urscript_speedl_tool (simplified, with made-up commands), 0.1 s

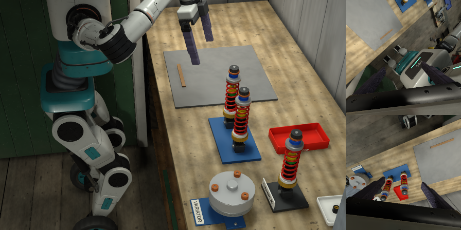R 88 809 1358, 24 97 -4, 35 -5 93, 128. L -125 657 1784, -22 91 -36, -36 -42 -83, 128. Base. Camera 1124, 0 62 78, 100 1 0

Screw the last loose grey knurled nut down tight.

halt
